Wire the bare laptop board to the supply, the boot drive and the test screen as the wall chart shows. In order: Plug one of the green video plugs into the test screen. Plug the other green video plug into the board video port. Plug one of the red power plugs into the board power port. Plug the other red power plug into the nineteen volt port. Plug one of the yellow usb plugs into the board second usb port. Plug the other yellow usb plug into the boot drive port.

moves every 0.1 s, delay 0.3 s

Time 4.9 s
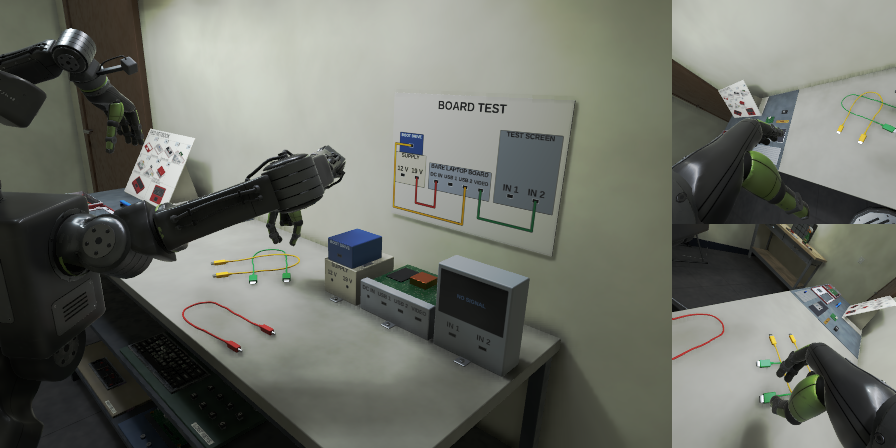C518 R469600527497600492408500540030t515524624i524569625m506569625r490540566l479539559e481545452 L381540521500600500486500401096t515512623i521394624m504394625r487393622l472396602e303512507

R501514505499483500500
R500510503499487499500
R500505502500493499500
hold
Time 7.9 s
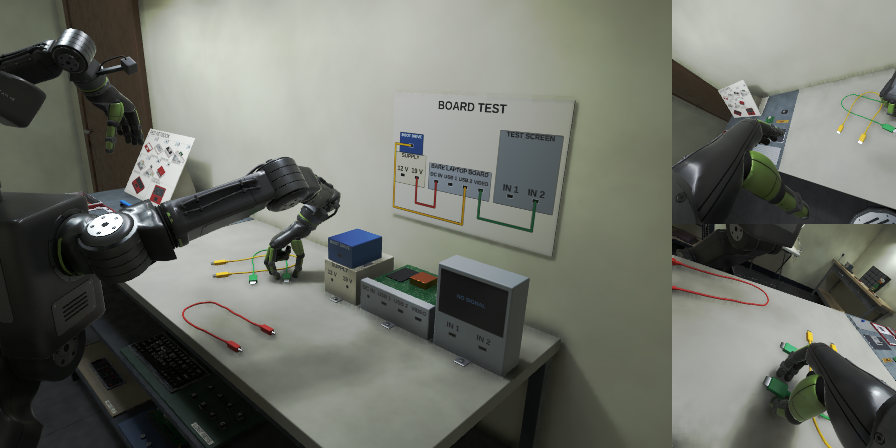C518 R468625535500599490401499487027t515526624i524567626m506569625r490540566l479539560e473554480 L381540521500600500486500401096t515512623i521394624m504394625r487393622l472396602e303512507

Rt500499500i500499499m500495500
Rm500495500
Rt500502499i499496499m500500499 L499499499
Rt501517496i499491498m500496498r500500498l500500499
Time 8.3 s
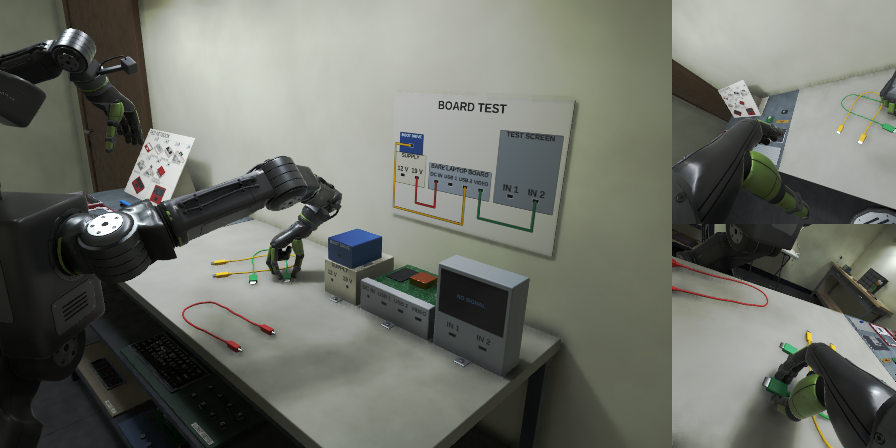C518 R468625535499599489401497487019t515529625i524562626m506564625r490540566l479539560e472553481 L381540521500600500486500401096t515512623i521394624m504394625r487393622l472396602e303512507

Rt503530489i498485495m499491495r500500497l501500497
Rt504537484i497481493m499485493r500500497
Rr500500497l501501497
Rt505534485i496481492r500500497l501500497
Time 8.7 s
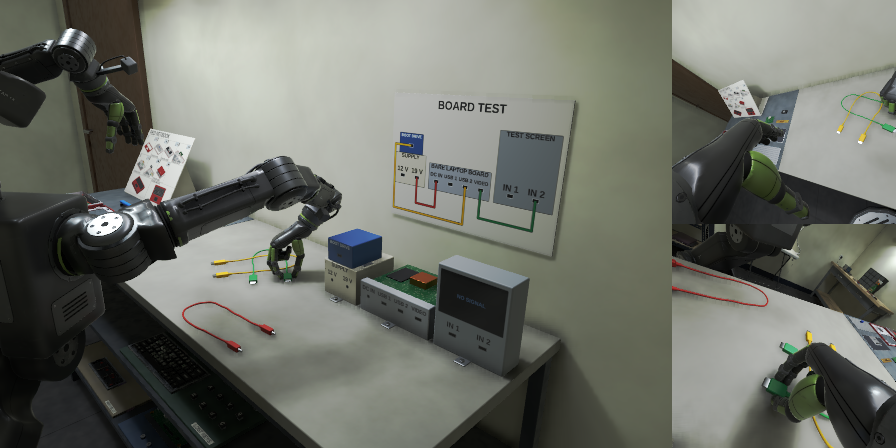C518 R468625535499599489401498487017t515529624i524560626m506562625r490540566l479539559e472553481 L381540521500600500486500401096t515512623i521394624m504394625r487393622l472396602e303512507

Rl501499498
hold
hold
hold
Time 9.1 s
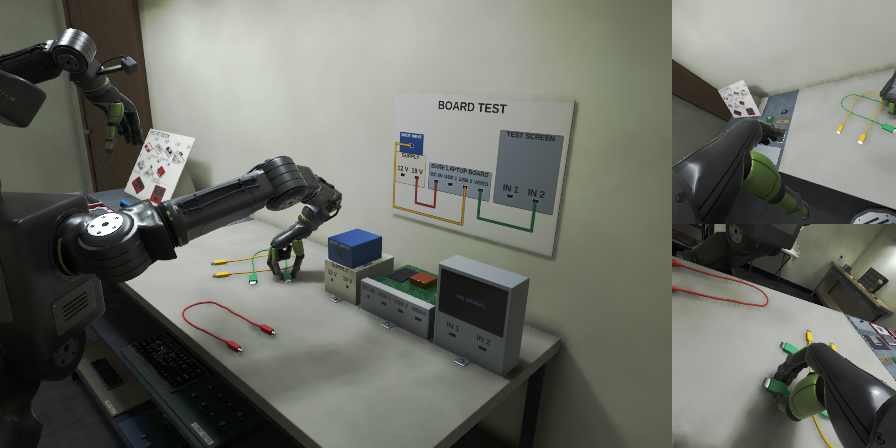C518 R468626535499599489401498487015t514531624i525560626m506562625r490540562l479539556e472553481 L381540521500600500486500401096t515512623i521394624m504394625r487393622l472396602e303512507

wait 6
R500489497
R501478495500502500500
R502471491501510500500
R502469485500520500500
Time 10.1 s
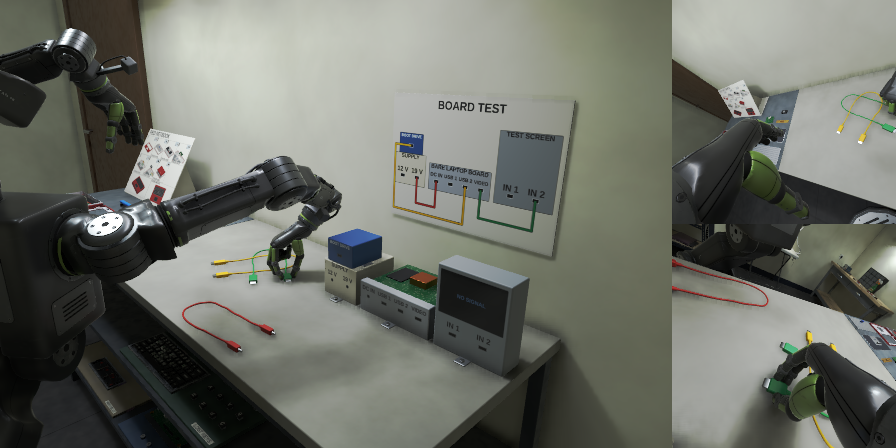C518 R468625535499599488401498487015t514531624i525560626m506562624r490540561l480538555e472553481 L381540521500600500486500401096t515512623i521394624m504394625r487393622l472396602e303512507

R502471474500527500500
R501475466500530500500e526511427
R499483462500530501500e525538422
R498490461500530501500e517561425
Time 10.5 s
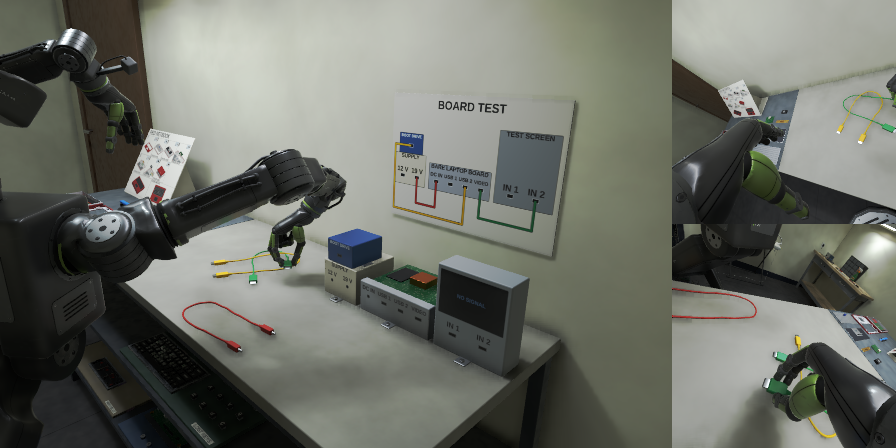C518 R469613530497599489400498508015t514531624i525559625m506562624r490540561l480538555e476548470 L381540521500600500486500401096t515512623i521394624m504394625r487393622l472396602e303512507

R497495462499528500500e506580439
R497498464499527500500e494585453
R502498463499528500500e484575461
R506500458498531500500e477564464
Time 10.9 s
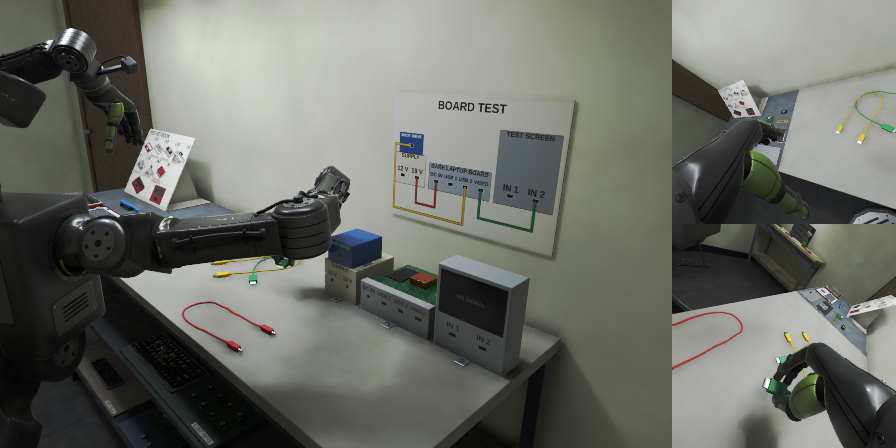C518 R470607513492599492414497550015t514531624i525559625m506562624r490540561l480538555e486562438 L381540521500600500485500401096t515512623i521394624m504394625r487393622l472396602e303512507

R509499456499532500500e473552466
R513500456499532500500
R516500457498532501500
R519499459498532501500e475516467
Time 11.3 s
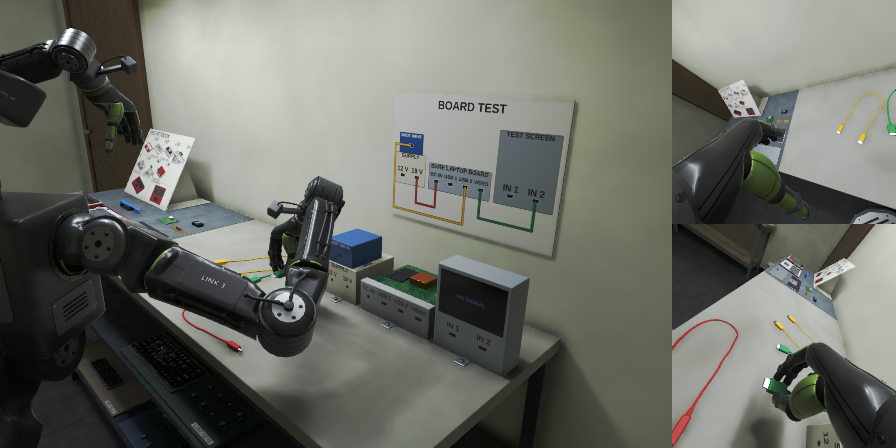C518 R471607497489599497444497582015t514531624i525559625m506562624r490540561l480538555e480596420 L381540521500600500486500401096t515512623i521394624m504394625r487393622l472396602e303512507

R522499461498532500500e477507465
R525499463498532500500e478500465
R527499464499532500500e479499471
R528499466499531500500e481501478
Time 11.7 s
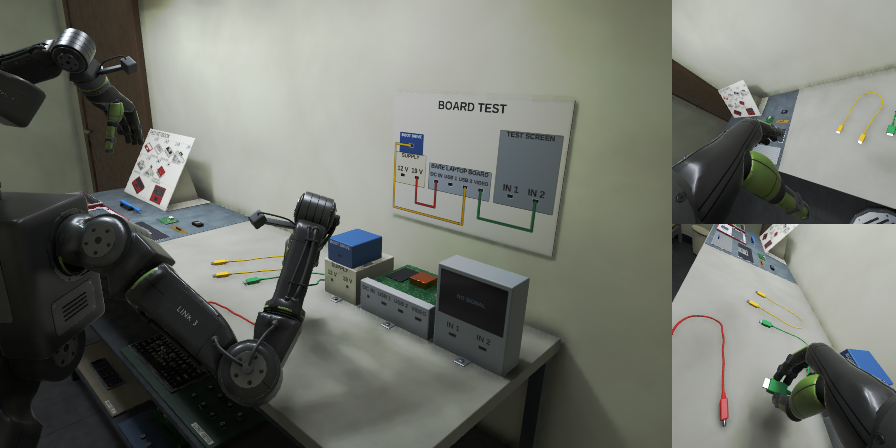C518 R479607479488599502489496599015t514531624i525559625m506562625r490540561l480538555e468610406 L381540521500600500486500401096t515512623i521394624m504394625r487393622l472396602e303512507

R528500467499531500500
R527500467499532500500
R527499467499532500500
R528499467499532500500
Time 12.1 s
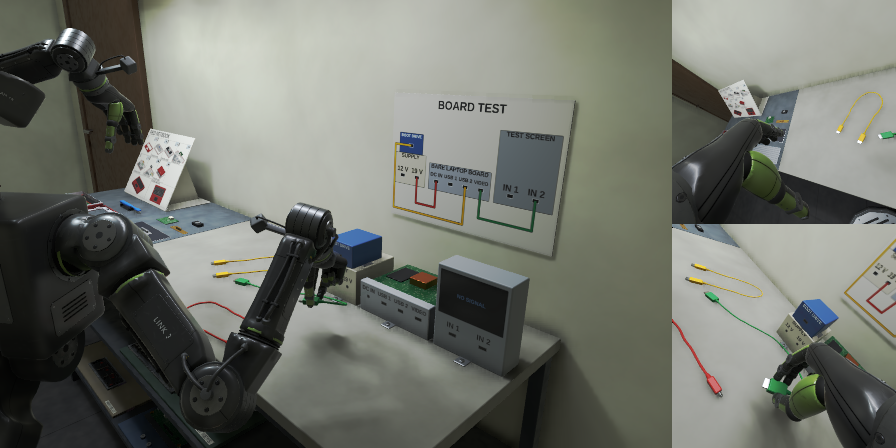C518 R491607463489599507537497593015t514531624i525559625m506562625r490540561l480538555e458611393 L381540521500600500486500401096t515512623i521394624m504394625r487393622l472396602e303512507

R528499467499532500500
R527499468499532500500
R527499469499532500500
R528500469499532500500
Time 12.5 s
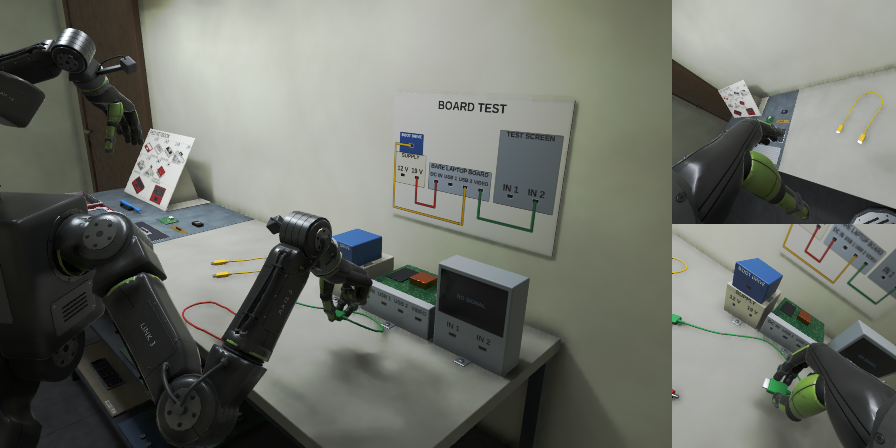C518 R504607449493599511576498565015t514531624i525559625m506562625r490540561l480538555e452613388 L381540521500600500486500401096t515512623i521394624m504394625r487393622l472396602e303512507

R529500469499531500500
R529499470499531499500e507498504
R529499471499532499500
R530501471499532500500
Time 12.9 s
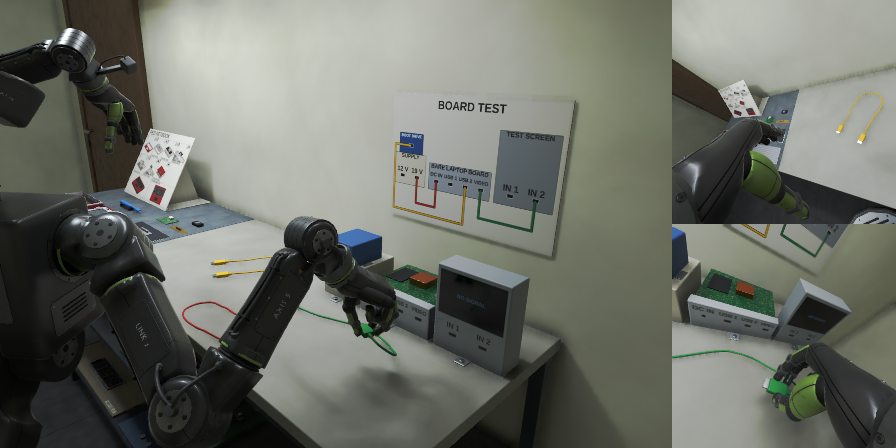C518 R516607434499599513598498522015t514531624i525559625m506562625r490540561l480538555e450612386 L381540521500600500486500401096t515512623i521394624m504394625r487393622l472396602e303512507

R529504472499532500500
R527510473499532500500
R523516477499530500500
R518521487499526500500
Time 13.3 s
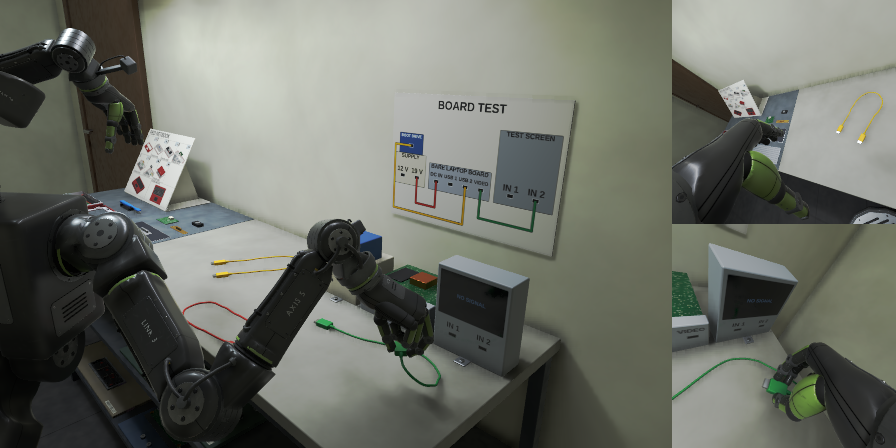C518 R530608421505599512597499474015t514531624i525559625m506562625r490540561l480538555e454610388 L381540521500600500486500401096t515512623i521394624m504394625r487393622l472396602e303512507

R514519497499522500500
R512510506499516500500
R509502509499510500500e512493509
R504499506e506494503
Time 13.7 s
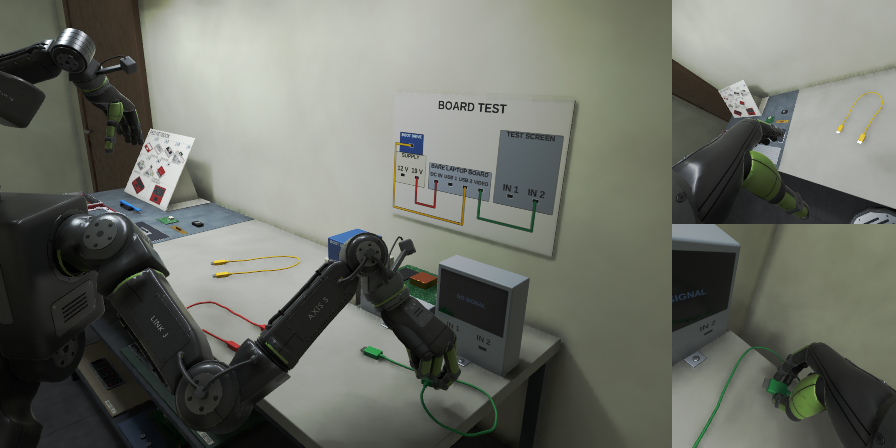C518 R540616412509599509577499436015t514531624i525559625m506562625r490540561l480538555e458609391 L381540521500600500486500401096t515512623i521394624m504394625r487393622l472396602e303512507

R500499502499501500500
hold
hold
hold
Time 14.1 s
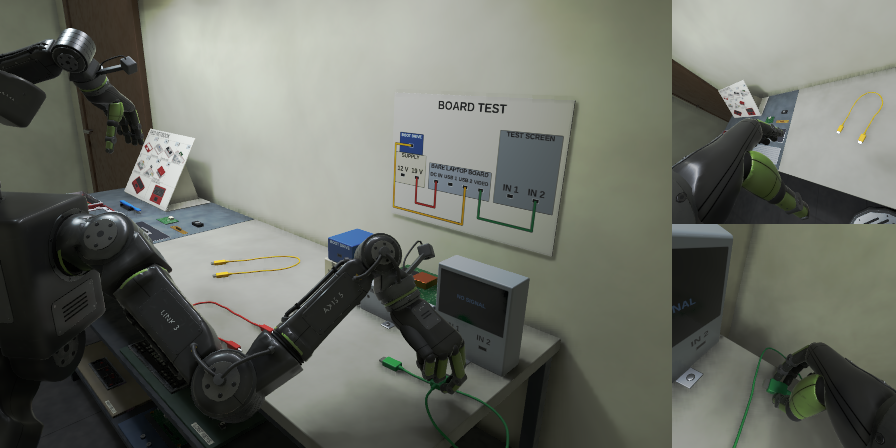C518 R543617414510599507568498427015t514531624i525559625m506562625r490540561l480538555e462607394 L381540521500600500486500401096t515512623i521394624m504394625r487393622l472396602e303512507

hold
R499499503
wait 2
R505498507500501500500
R511497513501503500500
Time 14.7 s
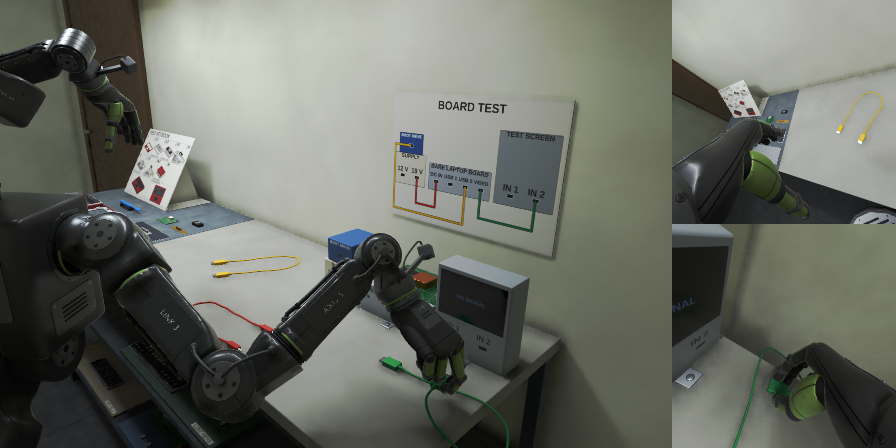C518 R543618414510599507568498427015t514531624i525559625m506562625r490540561l480538555e462607394 L381540521500600500486500401096t515512623i521394624m504394625r487393622l472396602e303512507

R516497518500505499500
R519497521500505499500
R521496523500506499500
R522496524500506499500
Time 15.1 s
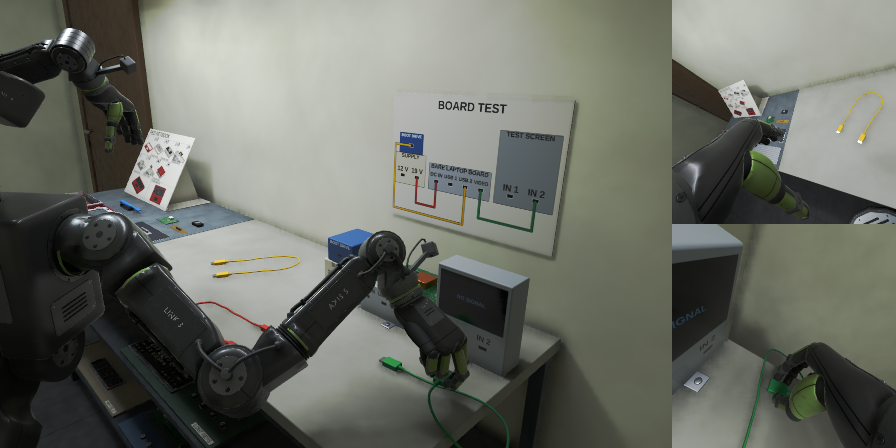C518 R545617417510599507567499425015t514531624i525559625m506562625r490540561l480538555e465606397 L381540521500600500486500401096t515512623i521394624m504394625r487393622l472396602e303512507

R520497522500505499500
R517498518500504500500
R512498512e510486511
R508498508
